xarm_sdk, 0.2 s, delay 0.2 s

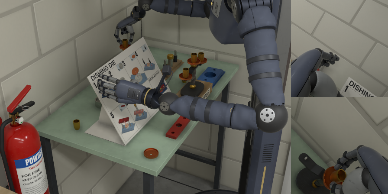R 441 -487 174, -1 -1 -100, 95 -31 -1, 28, tips 16 26 124, 23 67 124, 6 70 126, -10 40 60, -22 40 54. L 476 133 303, 36 -91 -18, -90 -29 -32, 96, tips 15 12 123, 21 -106 124, 4 -106 125, -13 -107 122, -28 -104 102. Base. Camera 447 1399 989, -4 -86 -51, -100 6 -2
right.set_servo_cartesian([441.3, -487.0, 174.3, -179.5, 0.7, 71.7])
right.set_gripper_position(247)
right.move_thumb(16.3, 25.6, 123.8)
right.move_index(23.0, 67.0, 124.4)
right.move_middle(6.0, 70.0, 125.7)
right.move_ring(-9.8, 40.0, 59.8)
right.move_little(-21.8, 40.0, 54.2)
left.set_servo_cartesian([476.0, 133.1, 303.2, -120.0, -68.5, -130.1])
left.set_gripper_position(850)
left.move_thumb(15.0, 12.0, 123.1)
left.move_index(21.1, -105.6, 124.2)
left.move_middle(4.0, -106.2, 125.3)
left.move_ring(-12.6, -106.9, 121.5)
left.move_little(-28.1, -104.4, 102.2)
base.move(0.0, 0.0, 0.0)

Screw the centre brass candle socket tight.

right.set_servo_cartesian([442.0, -487.9, 174.8, -179.7, 0.2, 116.6])
right.set_gripper_position(255)
right.move_thumb(14.7, 26.0, 124.3)
right.move_index(23.9, 66.9, 125.3)
right.move_middle(6.0, 67.2, 125.2)
right.move_ring(-9.8, 39.9, 64.5)
right.move_little(-20.8, 38.8, 58.9)
left.set_servo_cartesian([476.4, 132.9, 303.1, -120.1, -68.5, -130.0])
